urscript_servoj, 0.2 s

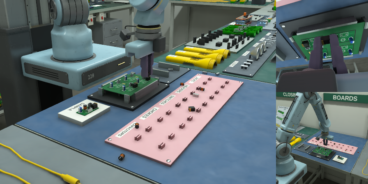R joints 22 29 7 124 -15 31 -17, 453 -116 69, 1 0 -100, -1 -100 0, 12. Torso joints 488. Base. Camera 839 -766 319, -50 78 -38, 84 54 0
servoj([0.3884, 0.5006, 0.1262, 2.1715, -0.2648, 0.5458, -0.2916])
rq_move(211)
set_torso([0.488])
set_base([0.000, 0.000, 0.0000])

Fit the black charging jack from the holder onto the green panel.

servoj([0.4462, 0.4518, 0.1238, 2.2983, -0.2507, 0.4589, -0.3144])
rq_move(255)
